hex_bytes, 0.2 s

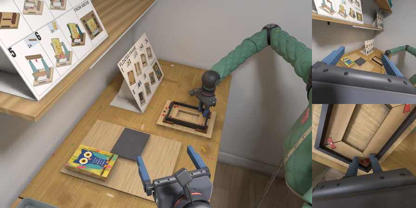R 341 965 1247, 0 100 1, -47 0 88, 34. L 72 500 471, -30 7 95, 95 -6 31, 110. Base. Camera 1008, 6 60 80, 100 -10 0

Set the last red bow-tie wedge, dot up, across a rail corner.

800800800800800800A32800800800800800800000800800800
